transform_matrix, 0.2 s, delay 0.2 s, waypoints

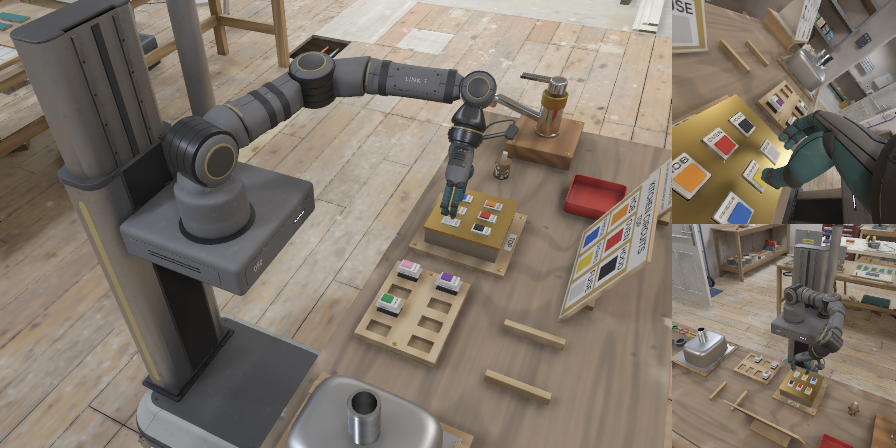R 472 217 88, 0 0 -100, -1 -100 0, 41, tips 13 13 104, 18 68 106, 3 65 105. Base. Camera 671 -627 787, -36 66 -66, 89 45 -4
matrix: 1.000 -0.008 -0.004 0.472 -0.008 -1.000 -0.005 0.217 -0.004 0.005 -1.000 0.088; gripper: 0.041; thumb: 0.013 0.013 0.104; index: 0.018 0.068 0.106; middle: 0.003 0.065 0.105
base: 0.000 0.000 0.000

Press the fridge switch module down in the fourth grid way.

matrix: 1.000 -0.006 -0.015 0.468 -0.006 -1.000 -0.008 0.239 -0.015 0.008 -1.000 0.087; gripper: 0.029; thumb: 0.013 0.018 0.104; index: 0.018 0.060 0.106; middle: 0.003 0.057 0.105
base: 0.001 0.000 0.000
